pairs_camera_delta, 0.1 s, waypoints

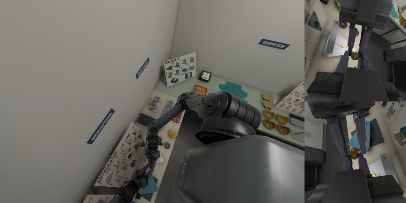R -2 458 733, -4 98 20, -82 -14 56, 21. L -19 469 711, 58 -15 80, 81 14 -56, 35. Base. Camera 1018, 0 -48 -88

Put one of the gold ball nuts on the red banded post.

R: position x=+1 y=+0 z=+1 rotation rx=+0.5 ry=-0.1 rz=+0.1 grip=-20 | L: position x=-1 y=+0 z=-1 rotation rx=-0.5 ry=-0.5 rz=+0.2 grip=-35 | base forward=+0 left=+0 turn_left=+0.0
